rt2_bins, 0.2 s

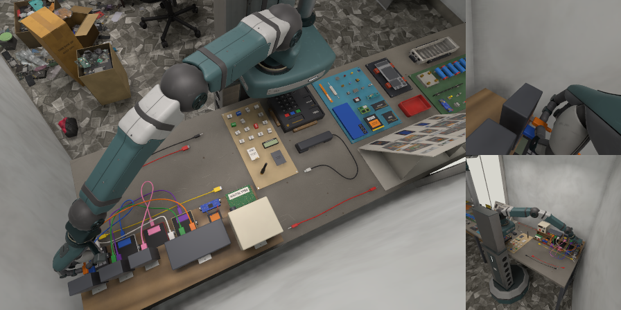R 405 -726 941, 34 -2 -94, -1 -100 2, 1, tips 19 34 106, 21 56 108, 7 45 62. Base. Camera 520 -355 1690, -33 18 -93, 40 92 3

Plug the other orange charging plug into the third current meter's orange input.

0 130 128 127 128 128 129 255 128 128 128 128 127 128 128 128 128 128 128 128
